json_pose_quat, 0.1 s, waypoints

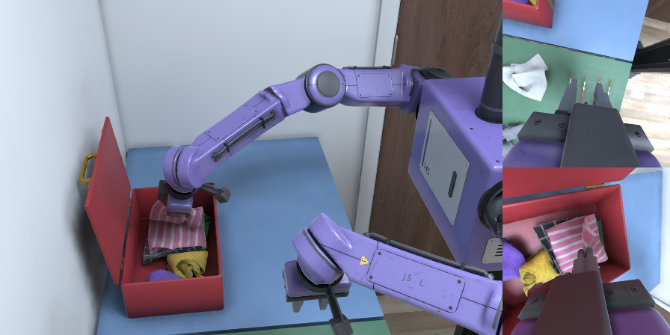R 673 -109 114, 20 -45 -87, -7 -89 44, 4. L 431 246 189, 1 -38 -93, -100 -3 0, 34. Base. Camera 560 856 890, -5 -82 -57, -100 7 -2
{"right": {"position": [0.673, -0.109, 0.114], "rotation": [0.230, 0.967, -0.011, 0.106], "gripper": 0.004}, "left": {"position": [0.431, 0.246, 0.189], "rotation": [0.135, 0.704, -0.683, 0.138], "gripper": 0.034}, "base": [0.000, 0.000, 0.000]}

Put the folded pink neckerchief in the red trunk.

{"right": {"position": [0.674, -0.092, 0.095], "rotation": [0.245, 0.962, -0.017, 0.121], "gripper": 0.002}, "left": {"position": [0.431, 0.246, 0.190], "rotation": [0.135, 0.705, -0.683, 0.135]}}
